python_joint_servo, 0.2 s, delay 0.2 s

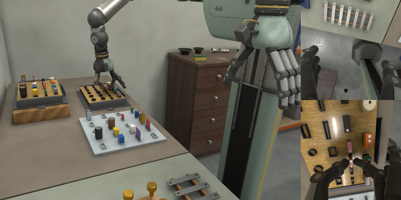R joints 92 69 -119 102 -68 -1 -50, 414 -436 50, -11 1 -99, -98 15 11, 7, tips 0 -12 143, 23 84 143, 0 12 146, -23 80 144. L joints 141 59 -134 131 -76 18 -115, 399 312 273, 0 1 -100, 0 -100 -1, 126, tips 0 76 145, 23 -74 147, 0 -74 147, -23 -74 147. Torso joints 794. Base. Camera 860 598 433, -52 -77 -37, -84 55 3
right.servo_j([1.607, 1.210, -2.077, 1.774, -1.188, -0.017, -0.873])
right.gripper.move(0.007)
right.move_thumb(0.000, -0.012, 0.143)
right.move_index(0.023, 0.084, 0.143)
right.move_middle(0.000, 0.012, 0.146)
right.move_ring(-0.023, 0.080, 0.144)
left.servo_j([2.455, 1.035, -2.343, 2.294, -1.327, 0.321, -2.012])
left.gripper.move(0.126)
left.move_thumb(0.000, 0.076, 0.145)
left.move_index(0.023, -0.074, 0.147)
left.move_middle(0.000, -0.074, 0.147)
left.move_ring(-0.023, -0.074, 0.147)
torso.move(0.794)
base.move(0.000, 0.000, 0.000)

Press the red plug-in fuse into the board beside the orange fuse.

right.servo_j([1.680, 1.179, -2.033, 1.872, -1.289, 0.008, -0.745])
right.gripper.move(0.021)
right.move_thumb(0.000, -0.020, 0.145)
right.move_index(0.023, 0.098, 0.133)
right.move_middle(0.000, 0.018, 0.147)
right.move_ring(-0.023, 0.101, 0.131)
left.servo_j([2.454, 1.034, -2.343, 2.291, -1.328, 0.322, -2.014])
